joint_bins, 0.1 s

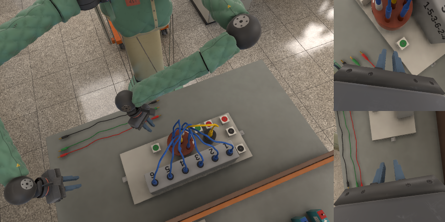R joints 97 64 -107 80 -54 76 -87, 823 -528 1047, -4 52 -85, 100 8 0, 24. L joints 97 4 -111 100 -104 87 139, 686 -174 986, 31 27 -91, 65 -76 0, 18. Torso joints 754. Base. Camera 1082 -182 1952, -42 10 -90, 35 93 -6

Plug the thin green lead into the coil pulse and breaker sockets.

131 131 126 132 119 128 133 54 126 133 129 135 127 121 117 42 128 128 128 128
